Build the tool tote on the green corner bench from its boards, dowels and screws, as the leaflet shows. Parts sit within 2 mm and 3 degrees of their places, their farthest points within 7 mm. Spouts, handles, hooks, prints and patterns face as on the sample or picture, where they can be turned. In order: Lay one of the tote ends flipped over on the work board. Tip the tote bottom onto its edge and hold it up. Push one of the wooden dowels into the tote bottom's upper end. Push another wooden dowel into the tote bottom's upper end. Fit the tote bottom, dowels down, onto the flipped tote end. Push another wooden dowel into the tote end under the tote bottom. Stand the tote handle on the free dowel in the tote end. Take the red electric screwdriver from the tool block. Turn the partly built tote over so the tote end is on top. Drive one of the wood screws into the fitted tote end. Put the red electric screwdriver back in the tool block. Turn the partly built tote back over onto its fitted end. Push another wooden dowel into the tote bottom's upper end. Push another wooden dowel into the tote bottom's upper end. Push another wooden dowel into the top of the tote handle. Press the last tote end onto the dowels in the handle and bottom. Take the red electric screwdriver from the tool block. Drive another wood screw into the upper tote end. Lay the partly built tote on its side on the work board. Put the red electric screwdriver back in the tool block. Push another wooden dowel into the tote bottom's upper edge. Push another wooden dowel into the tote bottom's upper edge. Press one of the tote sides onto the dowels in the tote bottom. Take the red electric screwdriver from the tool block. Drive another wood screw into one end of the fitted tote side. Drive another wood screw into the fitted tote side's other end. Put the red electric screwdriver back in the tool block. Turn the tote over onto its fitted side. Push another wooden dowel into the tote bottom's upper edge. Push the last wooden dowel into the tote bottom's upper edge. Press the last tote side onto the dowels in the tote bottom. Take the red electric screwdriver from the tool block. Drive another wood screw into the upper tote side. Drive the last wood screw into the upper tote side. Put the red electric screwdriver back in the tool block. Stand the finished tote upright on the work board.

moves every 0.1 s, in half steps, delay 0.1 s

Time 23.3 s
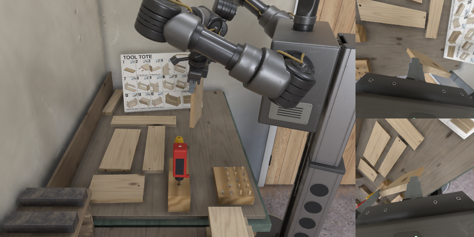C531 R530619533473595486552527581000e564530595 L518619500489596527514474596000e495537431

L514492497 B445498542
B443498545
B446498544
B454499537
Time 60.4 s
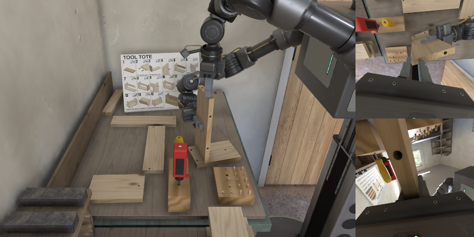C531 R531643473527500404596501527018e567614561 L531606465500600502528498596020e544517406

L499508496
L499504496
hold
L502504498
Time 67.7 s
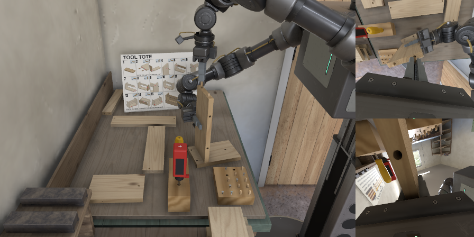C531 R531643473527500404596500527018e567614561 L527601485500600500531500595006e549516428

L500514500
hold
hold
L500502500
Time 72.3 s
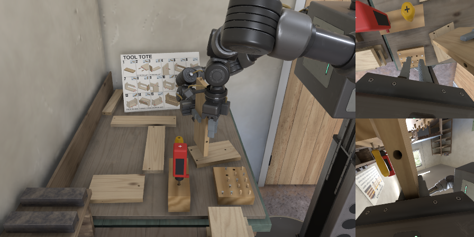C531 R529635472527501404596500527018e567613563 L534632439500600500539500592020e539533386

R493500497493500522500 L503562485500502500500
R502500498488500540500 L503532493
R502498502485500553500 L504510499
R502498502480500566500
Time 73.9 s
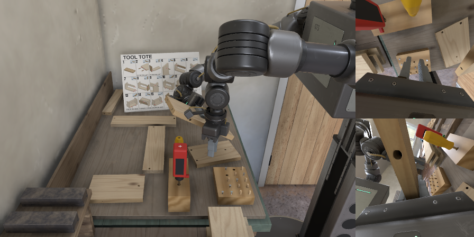C531 R527635471527500404441579484018e563602571 L534646436500600500541500591020e537543385

R500498500475500588500
R502498500478500575500
R502498500481500562500
R500500500487500544500
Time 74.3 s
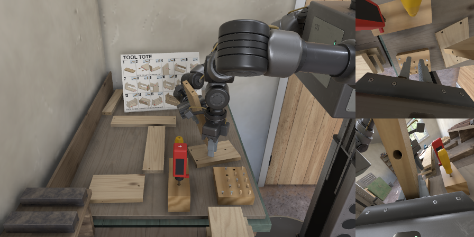C531 R527635471527500404409532475018e562599572 L534646436500600500541500591020e537543385

R498500500491500531500
R489502496494500518500
R482506494
R482514492498500500500
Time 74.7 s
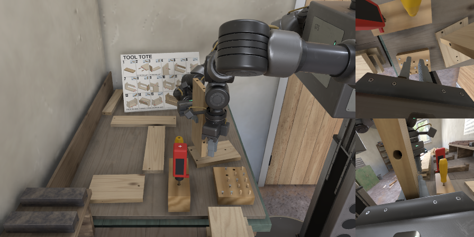C531 R526635471527500404404501473018e561598571 L534646436500600500541500591020e537543385

R488518494
R495512497
hold
hold
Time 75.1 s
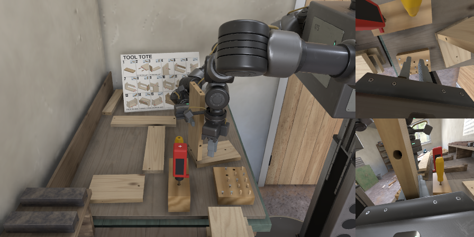C531 R523638470527499404404501473018e560600567 L534646436500600500541500591020e537543385

hold
hold
R500506500498500502500
R500512502
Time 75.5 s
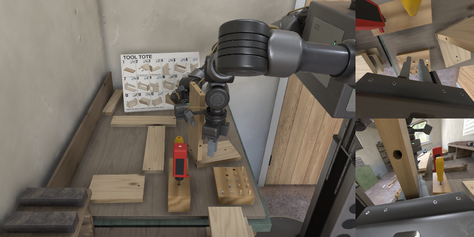C531 R523638470527499404404501473018e560600567 L534646436500600500541500591020e537543385

R500514502
R500512500
R500510500500498500500
R500510500
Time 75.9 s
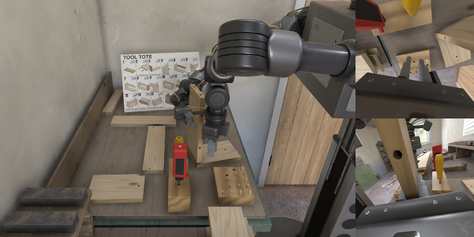C531 R523641470527499404404499473018e560601565 L534646436500600500541500591020e537543385

L500500500
R500508500
hold
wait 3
L502484510500496500500
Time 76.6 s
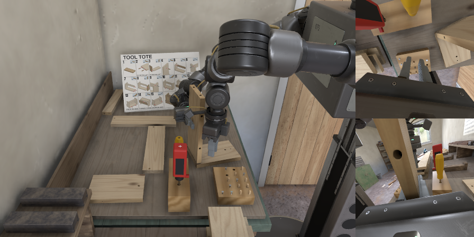C531 R523641470527499404404500473018e560601564 L534646436500600500541500591020e537543385

L505466523500490500500
L509444539500482500500
L514426552500476500500
L517416558500472500500
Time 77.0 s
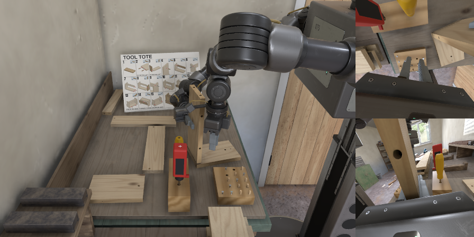C531 R523641470527499404404500473018e560601564 L535642439500600500536500593020e537539388

L516412560500472500500
L515412558500472500500e518436545
L516412560500470500500e521436547
L514414560500470498500e523442546
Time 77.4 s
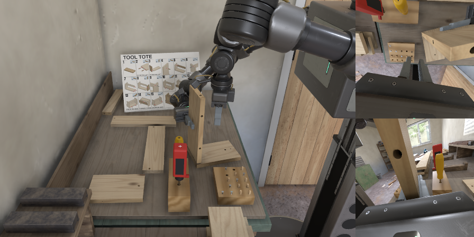C531 R523641470528499404404500472018e560602564 L539625450500600500518500598020e540527397

L504416563500470498500
L477430561500468500500
L446450559500466500500
L421474551500468500500
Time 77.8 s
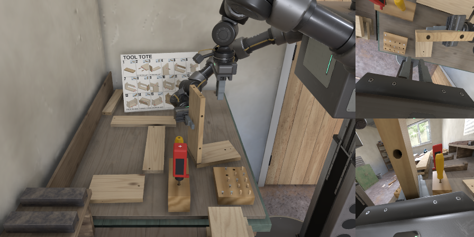C531 R523642470528499404404499472018e560602564 L539606464500600500494500600020e544516406

L411494543500472500500e509502559
L432510528500480500500e509500547
L458520516e503506530
L482526504500496502500e496512511
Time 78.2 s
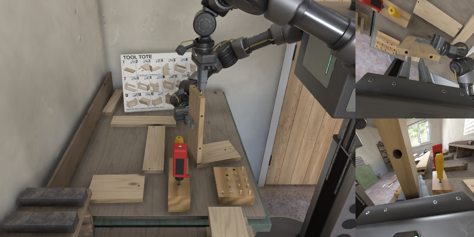C531 R523642470528499404404500472018e560602565 L524603473501600500474501597020e546516418

L494528499
R500508500 L498526498
R500510500 L500526498
R500510500 L500534500
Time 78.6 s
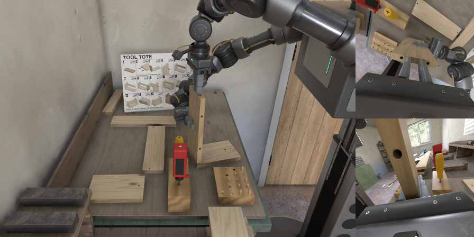C531 R523642470528499404404500472018e560602564 L522607474500600500472500596020e546518420

R500510500 L498538500
L496538501
hold
L498530500
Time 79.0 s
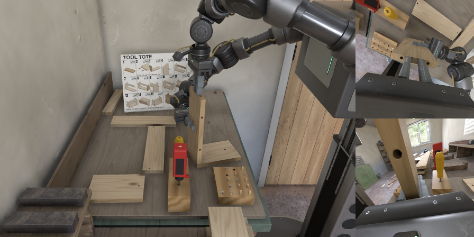C531 R523643470528499404404499472018e560602563 L523608474499600500472500596020e545519420

L498524500
R500502500 L496514501
L498506500
R500500500 L498504500
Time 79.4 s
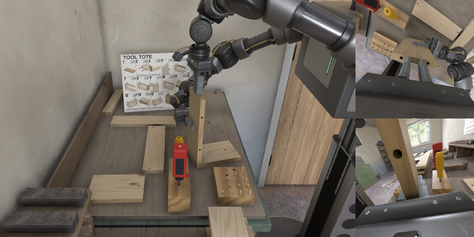C531 R523643470528499404404500472018e560602564 L522608474500600500472500596020e545519419

hold
hold
hold
L503486497500500500503
L512472491
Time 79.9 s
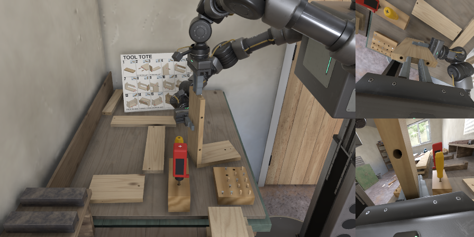C531 R523643470528499404404500472018e560602564 L522608474500600500472500596020e545519419

L540474468500496500500
L569492443500492500500
L585514432500490500500
L586534434500490500500e489508433
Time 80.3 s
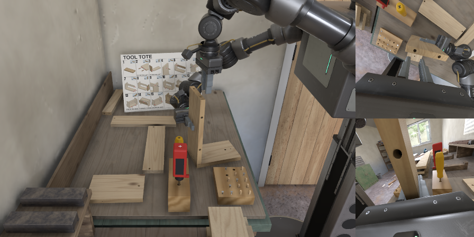C531 R523643470528499404404500472018e560602564 L532604467499600500469500595023e545515411

L574562448500490498500e484528456
L563584463500490498500
L555598471500490498500
L552600474500490500500
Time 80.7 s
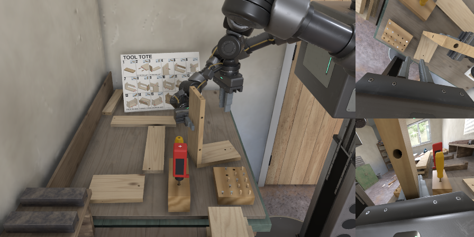C531 R523643470528499404404500472018e560602564 L546618457500600500462500593023e542521401

L550602474500490500500
L550602476500492500500
L550602476500492500500e482582510
L550602474500490500500e486586511
